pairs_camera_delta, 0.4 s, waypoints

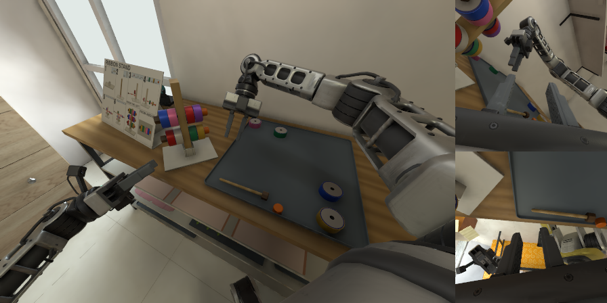R 16 -52 485, -29 95 14, 95 30 -3, 27. L -194 40 378, 81 -56 18, 31 14 -94, 46. Base. Head -23 42. Camera 415, 0 -74 -67

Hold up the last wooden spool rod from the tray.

R: position x=+18 y=+47 z=-16 rotation rx=+9.0 ry=-16.8 rz=-17.2 | L: position x=+30 y=+52 z=-25 rotation rx=-18.3 ry=+11.7 rz=-15.3 | base forward=+0 left=+0 turn_left=+0.0
